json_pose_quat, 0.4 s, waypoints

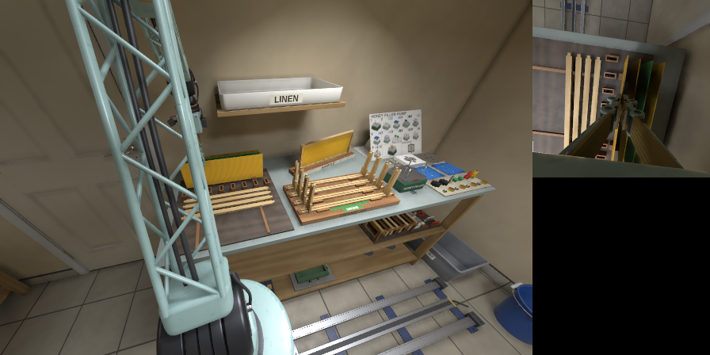R 59 -659 175, 0 0 -100, -2 -100 0, 2. Base. Head -106 37. Camera -44 126 629, -22 -77 -60, -96 27 0
{"arm": {"position": [0.059, -0.659, 0.175], "rotation": [0.001, 1.000, -0.011, -0.001], "gripper": 0.002}, "base": [0.000, 0.000, 0.000], "head": [-1.846, 0.647]}

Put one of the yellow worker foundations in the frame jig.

{"arm": {"position": [0.059, -0.650, 0.203], "rotation": [0.001, 1.000, -0.028, -0.001], "gripper": 0.000}}
